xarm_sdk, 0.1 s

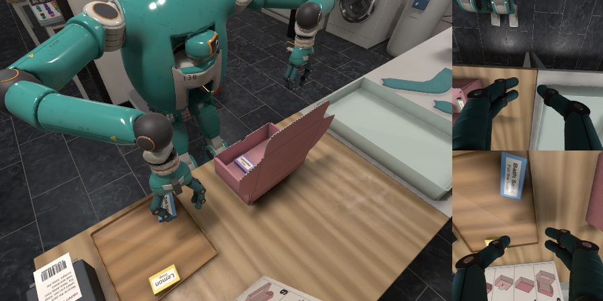R 534 -302 921, 16 0 -99, 6 100 1, 56, tips 0 -37 146, 12 36 147, -12 36 147. L 352 277 934, 6 0 -100, 0 100 0, 29, tips 0 24 146, 12 -23 147, -12 -23 147. Base. Camera 850 -384 1480, -54 37 -75, 58 81 -2
right.set_servo_cartesian([534.3, -302.0, 921.1, 179.2, 9.1, 176.2])
right.set_gripper_position(380)
right.move_thumb(0.0, -37.3, 145.8)
right.move_index(11.5, 36.3, 146.9)
right.move_middle(-11.5, 36.1, 146.6)
left.set_servo_cartesian([351.7, 276.7, 934.5, -180.0, 3.7, -179.8])
left.set_gripper_position(198)
left.move_thumb(0.0, 23.9, 145.7)
left.move_index(11.5, -22.7, 146.9)
left.move_middle(-11.5, -22.5, 146.7)
base.move(0.0, 0.0, 0.0)

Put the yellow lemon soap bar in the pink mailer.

right.set_servo_cartesian([565.4, -356.3, 911.1, 179.2, 9.1, 174.7])
right.set_gripper_position(377)
right.move_thumb(0.0, -37.2, 145.9)
right.move_index(11.5, 36.0, 146.8)
right.move_middle(-11.5, 35.6, 147.1)
left.set_servo_cartesian([351.8, 276.7, 934.4, -180.0, 3.7, -179.8])
left.set_gripper_position(197)
left.move_thumb(0.0, 24.0, 146.1)
left.move_index(11.5, -23.0, 146.9)
left.move_middle(-11.5, -22.1, 146.7)
base.move(-0.1, 0.0, 0.0)
